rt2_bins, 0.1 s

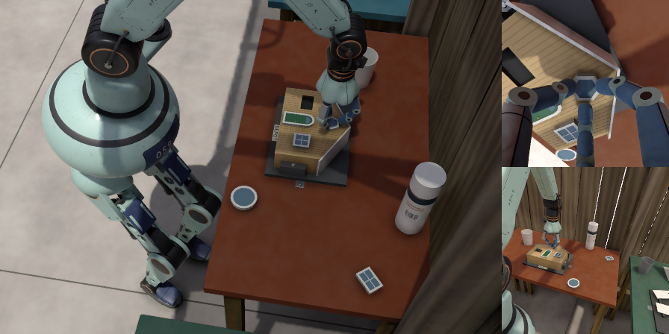R 406 199 904, 0 0 -100, 77 -64 0, 25, tips 0 -19 147, 18 11 147, -19 11 147. Base. Camera 671 -666 1968, -28 50 -82, 87 49 0

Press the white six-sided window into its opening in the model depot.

0 128 128 128 128 128 128 230 128 128 128 128 128 128 128 128 128 128 128 128
